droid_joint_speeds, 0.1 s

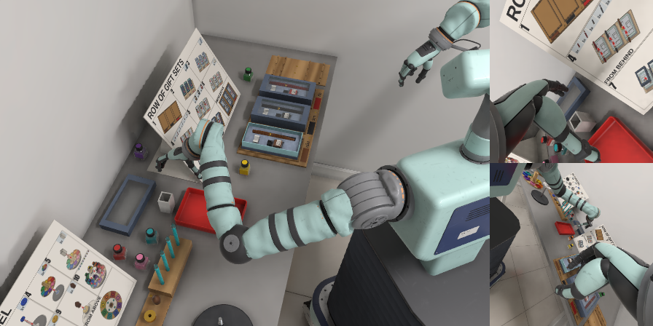R joints 154 70 -128 124 -33 42 124, 358 -77 328, 0 0 -100, 9 100 0, 23, tips 12 15 105, 13 64 106, 5 36 62. L joints 14 62 9 100 68 -118 90, 438 571 118, -14 9 -99, -62 -79 2, 81, tips 13 20 98, 18 -98 99, 3 -99 100. Torso joints 239. Base. Camera -332 653 1142, 57 -21 -79, -35 -94 0

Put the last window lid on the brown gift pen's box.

[0.00, 0.00, 0.00, 0.00, 0.00, 0.00, 0.00, 0.72, 0.000, 0.000, 0.000, 0.000, 0.000, 0.000, 0.000, 0.000, 0.000, 0.12, 0.07, -0.04, -0.97, -0.46, 1.05, -0.96, 0.00, 0.000, 0.000, 0.000, 0.000, 0.000, 0.000, 0.000, 0.000, 0.000, 0.000, 0.000, 0.000, 0.00]
